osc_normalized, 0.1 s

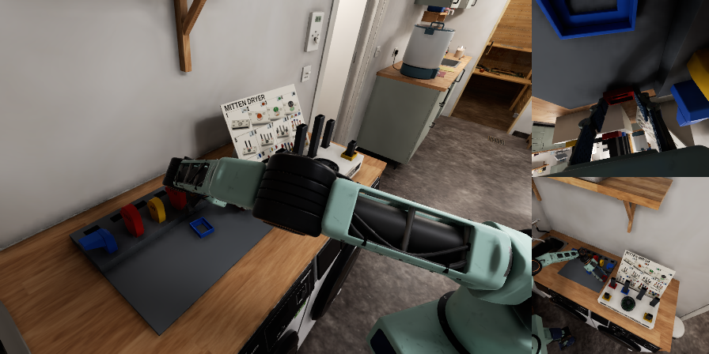R 588 294 36, 41 -58 -71, 82 58 -1, 59. Base. Camera -52 450 604, 76 -29 -58, -29 -95 9

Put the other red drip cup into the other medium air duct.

[0.001, -0.005, 0.102, 0.000, 0.000, 0.000, 0.20, 0.000, 0.000, 0.000]
